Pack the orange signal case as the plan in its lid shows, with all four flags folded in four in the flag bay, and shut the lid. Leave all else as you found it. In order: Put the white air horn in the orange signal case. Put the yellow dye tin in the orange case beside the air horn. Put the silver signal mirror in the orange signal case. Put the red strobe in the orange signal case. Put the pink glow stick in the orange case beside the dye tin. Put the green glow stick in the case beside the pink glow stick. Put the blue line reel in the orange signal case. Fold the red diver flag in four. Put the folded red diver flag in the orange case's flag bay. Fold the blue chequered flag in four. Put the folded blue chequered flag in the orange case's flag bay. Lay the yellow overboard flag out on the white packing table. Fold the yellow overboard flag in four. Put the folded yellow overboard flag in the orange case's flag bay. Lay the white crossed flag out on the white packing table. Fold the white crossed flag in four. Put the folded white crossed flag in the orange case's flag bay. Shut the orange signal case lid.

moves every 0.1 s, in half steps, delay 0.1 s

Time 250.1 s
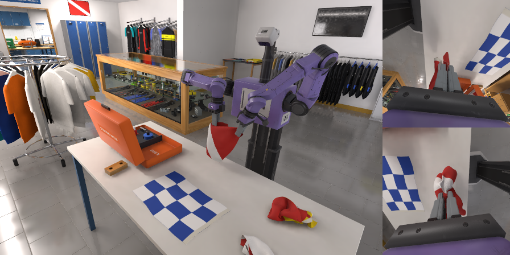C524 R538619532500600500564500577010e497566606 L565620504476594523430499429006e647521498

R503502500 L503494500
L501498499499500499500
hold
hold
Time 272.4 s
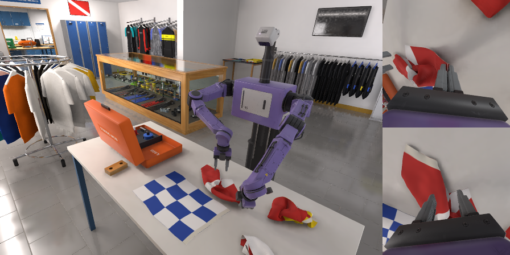C524 R547677505500600500599500488052e508594575 L563681443497587550499550413006e615592469

R535520470500490500500
R540522464500490500500
R542526463500490500500
R538528467500490500500
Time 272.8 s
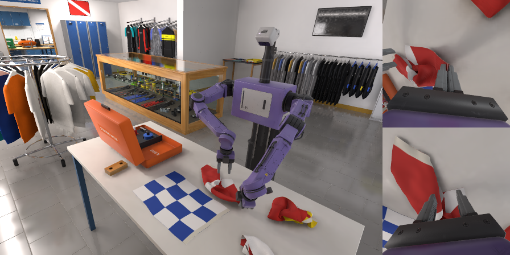C524 R552680501500600500600500492049e512597570 L563681443497587550499550413006e615592469

R527532474
R519534482499494499500e524528485
R509534489e517528492
R503534494e510526499
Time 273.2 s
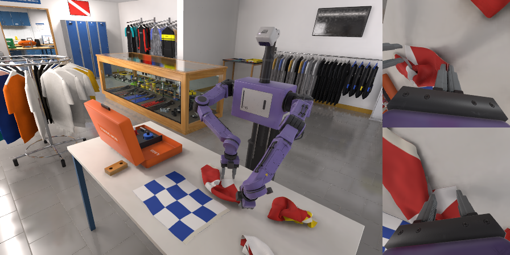C524 R557685497500600501600500497049e518601565 L563681443497587550499550413006e615592469

R500528497e509518497
R499522499e506514500
R500516500
R499512501
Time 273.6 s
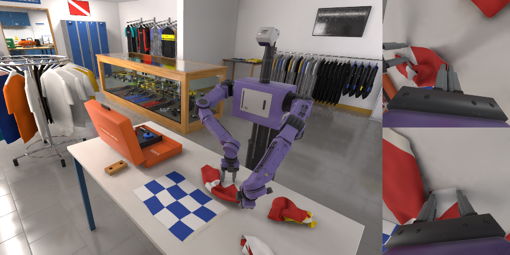C524 R557689496500600500600500497049e520604565 L563681443497587550499550413006e615592469

R499506501499500501497
R499506501500500500496
R499506501500500500508
hold
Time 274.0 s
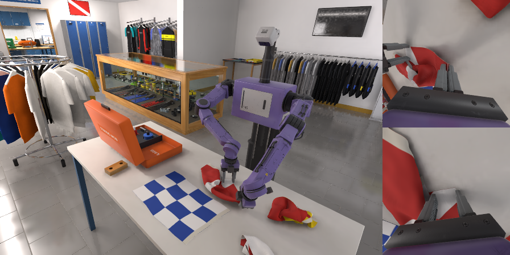C524 R557690496500600500600500497045e520604565 L563681443497587550499550413006e615592469

hold
hold
hold
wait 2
R493506501500500500490
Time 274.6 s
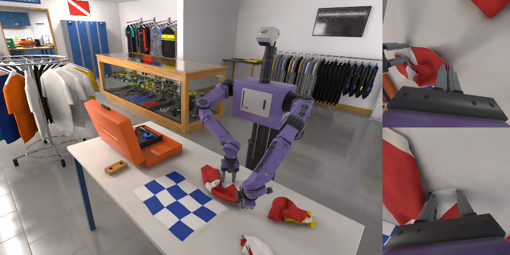C524 R557690496500600500600500497046e520604565 L563681443497587550499550413006e615592469

R487506501500500500490
R480506502500500500490
R477506502500500500490
R474506502500500500490
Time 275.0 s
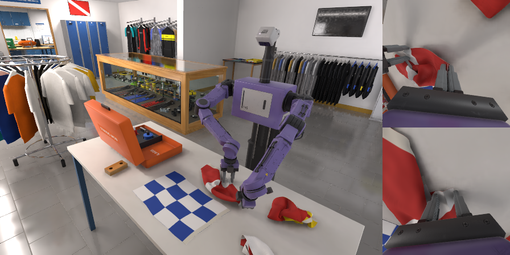C524 R556690496500600500600500497036e519604565 L564681443497587550499550413006e615592469

R476506501500500500490
R479504501500500500490
R484504501501500499492
R489502500501500499492
